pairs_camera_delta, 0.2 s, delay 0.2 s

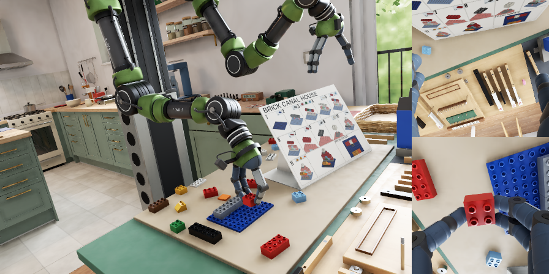R 119 155 771, 17 95 25, -52 -13 84, 25, tips 0 -21 144, 12 21 147, -12 21 147. L 404 -233 952, 17 95 25, 94 -24 25, 126, tips 0 75 145, 12 -74 147, -12 -74 147. Base. Camera 467, -17 -95 -25

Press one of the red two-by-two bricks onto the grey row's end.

R: position x=+1 y=+1 z=-1 grip=-15 thumb thumb_x=+0 thumb_y=+24 thumb_z=-11 index index_x=+0 index_y=-22 index_z=-8 middle middle_x=+0 middle_y=-19 middle_z=-7 | L: position x=+2 y=+1 z=-1 rotation rx=+0.0 ry=-0.1 rz=+0.0 | base forward=-79 left=-64 turn_left=+0.0
